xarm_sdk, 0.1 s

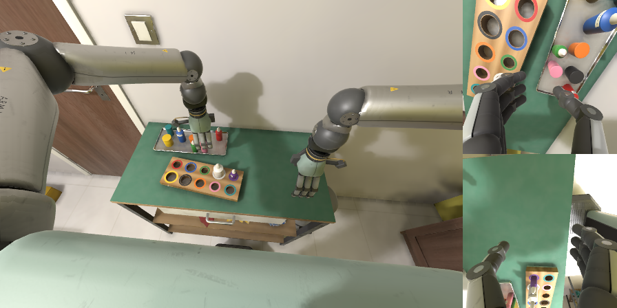R 415 -205 941, -1 0 -100, -100 0 1, 105, tips 0 -62 145, 23 60 147, 0 60 147, -23 60 147. L 561 156 933, 0 -1 -100, 98 22 0, 45, tips 0 31 145, 23 -31 146, 0 -31 146, -23 -30 147. Base. Head 5 56. Camera 127 6 1493, 55 5 -83, 9 -100 0
right.set_servo_cartesian([414.9, -205.4, 941.0, 179.2, -0.1, -89.9])
right.set_gripper_position(707)
right.move_thumb(0.0, -62.2, 145.3)
right.move_index(23.0, 60.2, 146.8)
right.move_middle(0.0, 60.4, 147.0)
right.move_ring(-23.0, 60.5, 146.9)
left.set_servo_cartesian([560.6, 156.2, 933.2, -179.8, 0.7, 102.8])
left.set_gripper_position(303)
left.move_thumb(0.0, 31.3, 144.8)
left.move_index(23.0, -31.3, 146.5)
left.move_middle(0.0, -31.3, 146.5)
left.move_ring(-23.0, -30.4, 146.6)
base.move(0.0, 0.0, 0.0)
head.move(5.1, 56.0)

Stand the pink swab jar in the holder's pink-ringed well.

right.set_servo_cartesian([414.7, -205.4, 941.2, 179.1, 0.0, -89.9])
right.set_gripper_position(712)
right.move_thumb(0.0, -61.9, 145.2)
right.move_index(23.0, 60.0, 146.7)
right.move_middle(0.0, 60.1, 146.9)
right.move_ring(-23.0, 60.2, 146.8)
left.set_servo_cartesian([580.7, 169.7, 923.4, -179.8, 0.7, 110.3])
left.set_gripper_position(310)
left.move_thumb(0.0, 32.5, 144.7)
left.move_index(23.0, -30.2, 146.5)
left.move_middle(0.0, -30.3, 146.4)
left.move_ring(-23.0, -30.9, 146.6)
base.move(0.1, 0.0, 0.0)
